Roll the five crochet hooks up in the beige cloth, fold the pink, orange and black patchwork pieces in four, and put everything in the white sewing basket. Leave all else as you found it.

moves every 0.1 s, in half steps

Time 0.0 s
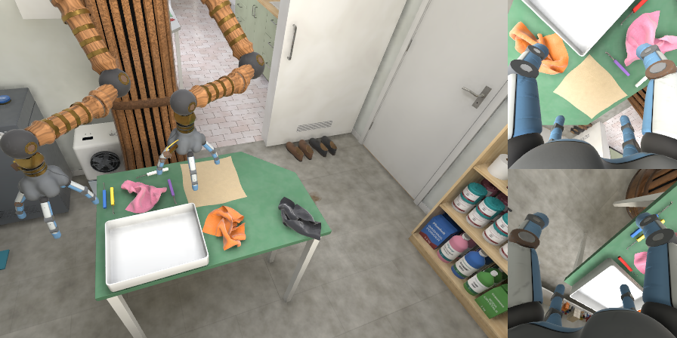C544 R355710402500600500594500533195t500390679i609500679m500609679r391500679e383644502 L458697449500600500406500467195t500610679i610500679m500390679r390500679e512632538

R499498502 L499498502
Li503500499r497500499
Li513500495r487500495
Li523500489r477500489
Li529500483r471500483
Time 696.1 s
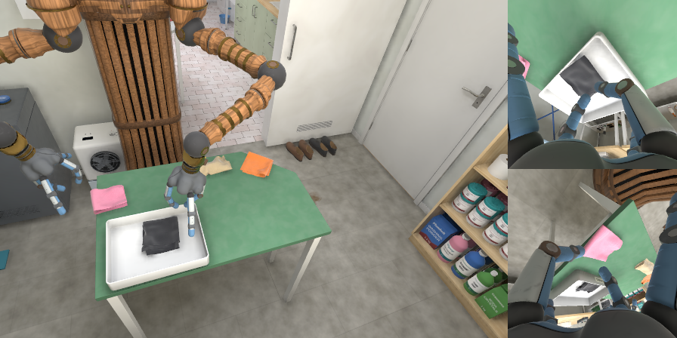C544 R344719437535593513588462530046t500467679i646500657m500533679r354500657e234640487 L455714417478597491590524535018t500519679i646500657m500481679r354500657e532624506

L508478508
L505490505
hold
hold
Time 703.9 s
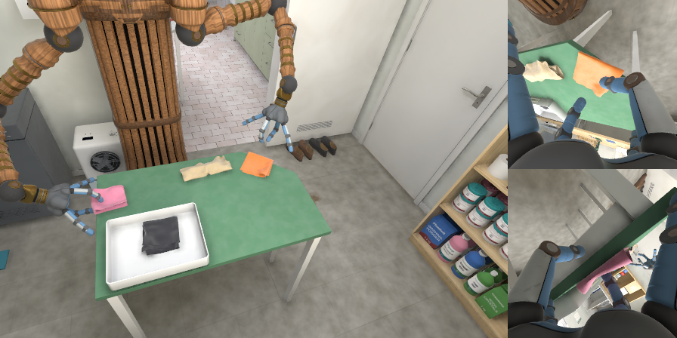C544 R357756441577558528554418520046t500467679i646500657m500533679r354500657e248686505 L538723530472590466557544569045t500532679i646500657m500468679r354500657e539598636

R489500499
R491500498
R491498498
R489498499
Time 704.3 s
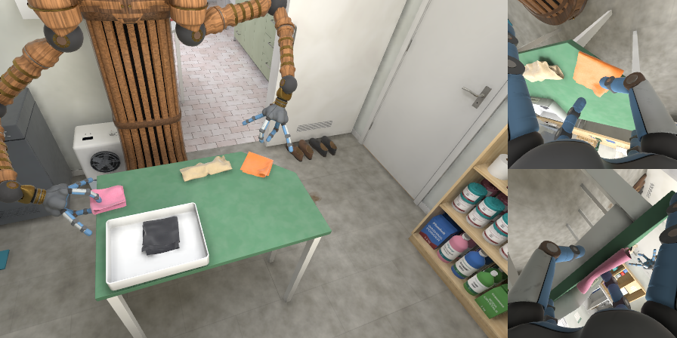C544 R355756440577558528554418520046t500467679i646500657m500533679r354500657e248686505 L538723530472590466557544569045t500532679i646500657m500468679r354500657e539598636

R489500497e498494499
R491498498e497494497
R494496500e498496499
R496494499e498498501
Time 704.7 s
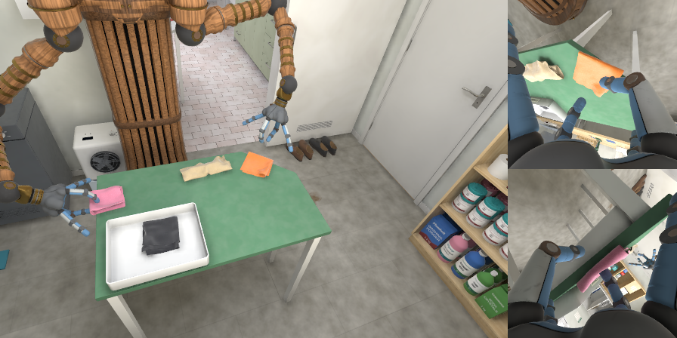C544 R353756439577558528554418520046t500467679i646500657m500533679r354500657e247685505 L538723530472590466557544569045t500532679i646500657m500468679r354500657e539598636

R498490501e498496499
R499488502e496496499
Re498498501
R498496501
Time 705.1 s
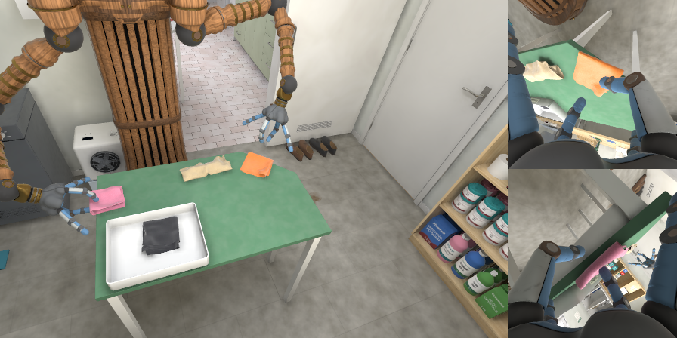C544 R353754439577558527554418520046t500467679i646500657m500533679r354500657e247684505 L538723530472590466557544569045t500532679i646500657m500468679r354500657e539598636

hold
hold
R499500502501500496500
R499498502501500489500
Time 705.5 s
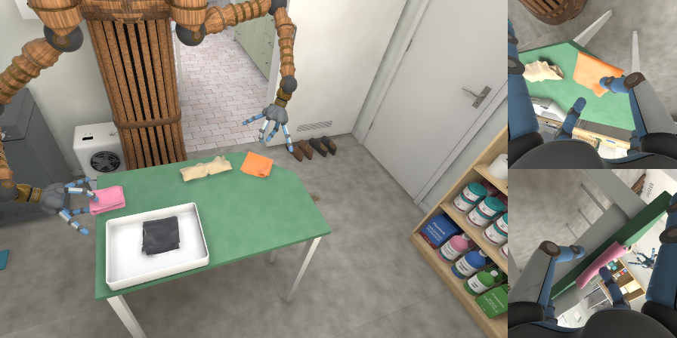C544 R353754439578557528553418520046t500467679i646500657m500533679r354500657e247684505 L538723530472590466557544569045t500532679i646500657m500468679r354500657e539598636

R498496501504500482500
R496496501508500477500
R499498502510500475500
R499498502509500473500e528532503
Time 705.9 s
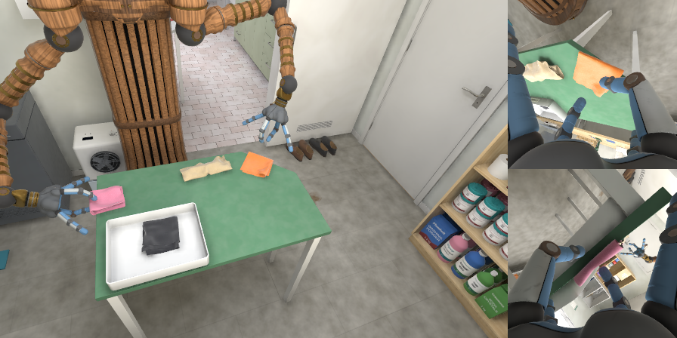C544 R353753439585542530539409516046t500467679i646500657m500533679r354500657e251691508 L538723530472590466557544569045t500532679i646500657m500468679r354500657e539598636

R499496502511500470500
R499496502511500470500
R501498502511500470500
R501498502509500473500
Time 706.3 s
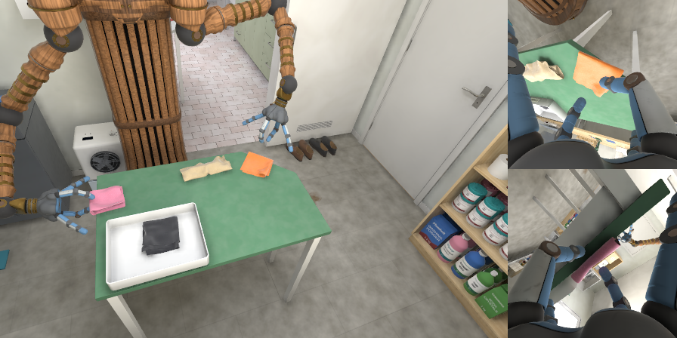C544 R353752440593520532518402508046t500467679i646500657m500533679r354500657e259698509 L538723530472590466557544569045t500532679i646500657m500468679r354500657e539598636

R501496502508500477500e528522490
R501494502507500479500
R501492502505500486500
R501492502
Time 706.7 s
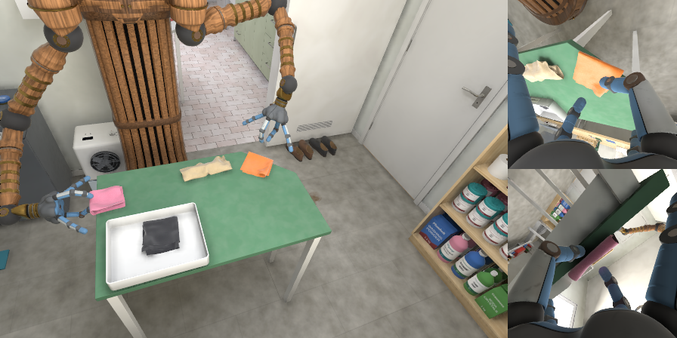C544 R354750440594505533504400503046t500467679i646500657m500533679r354500657e264702508 L538723530472590466557544569045t500532679i646500657m500468679r354500657e539598636

R498492501
R498494501
R499496502
R499498502499500498500
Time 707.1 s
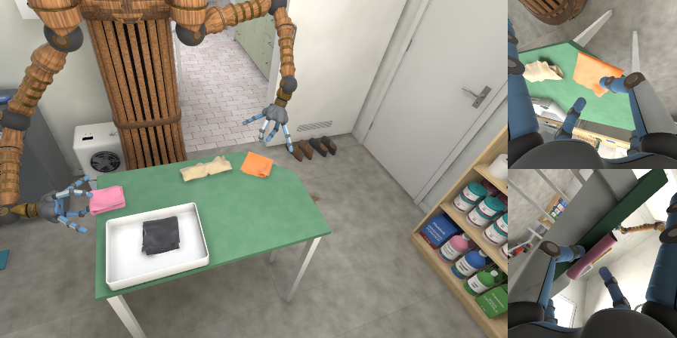C544 R354749440594504533503400503046t500467679i646500657m500533679r354500657e264702508 L538723530472590466557544569045t500532679i646500657m500468679r354500657e539598636

hold
hold
R498500501t500505500m500495500
R498502501
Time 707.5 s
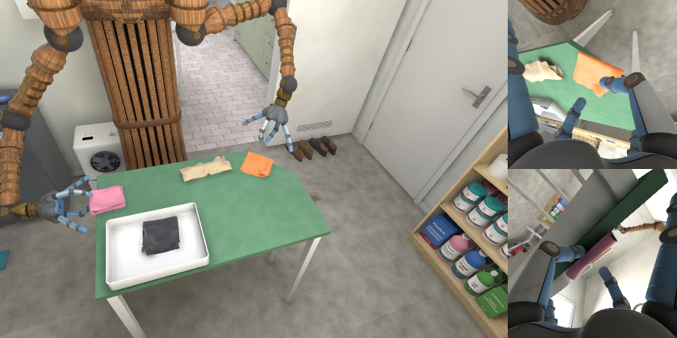C544 R354749440594503533503400503045t500468679i646500657m500532679r354500657e264703508 L538723530472590466557544569045t500532679i646500657m500468679r354500657e539598636

R498504501t500505500m500495500
R496506501t500505500m500494500
R496506501t500505500m500495500
R498506501t500505500m500494500
